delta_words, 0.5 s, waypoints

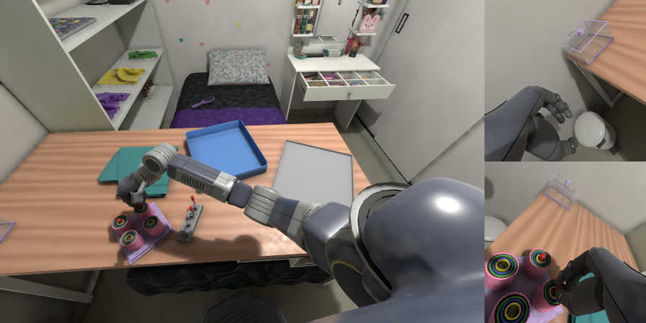R -343 564 312, -8 99 -7, -99 -8 7, 0, tips 15 39 123, 24 57 126, 6 49 124, -11 43 56, -22 42 51. L -579 499 -19, 0 100 0, 98 0 -19, 29, tips 14 -25 124, 24 -69 125, 6 -69 125, -10 -40 66, -21 -39 60. Base. Head -26 49. Camera 665, 0 75 66, 100 0 0

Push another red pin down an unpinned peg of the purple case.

R down 14 away 2 tipaway 0 open 2t500498500i500502500m500503500r500500500l501499501 L right 0 ccw 1 close 1t500500500m500500500r500500500l500500500 B500500500
